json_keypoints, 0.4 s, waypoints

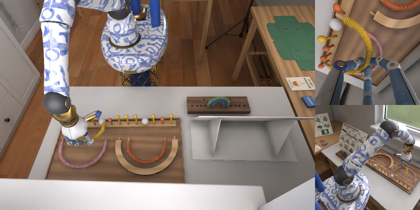R 582 -105 109, -1 -1 -100, 100 4 -1, 14, tips 0 -17 146, 13 7 145, -12 8 145. Base. Camera 939 229 836, -59 -6 -81, -4 100 -4
{"arm": {"points": [583.1, -103.7, 228.8, 564.6, -105.3, 109.0, 599.0, -103.9, 108.7], "thumb": [0.0, -16.8, 146.3], "index": [12.6, 7.3, 145.3], "middle": [-12.0, 7.6, 145.5]}, "base": [0.0, 0.0, 0.000]}

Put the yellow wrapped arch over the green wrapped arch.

{"arm": {"points": [464.9, 15.2, 290.4, 471.3, 14.5, 170.1, 491.0, 12.2, 172.8], "thumb": [0.0, -6.2, 141.4], "index": [6.5, -0.7, 141.2], "middle": [-6.2, -1.7, 140.5]}, "base": [0.1, -0.1, 0.000]}
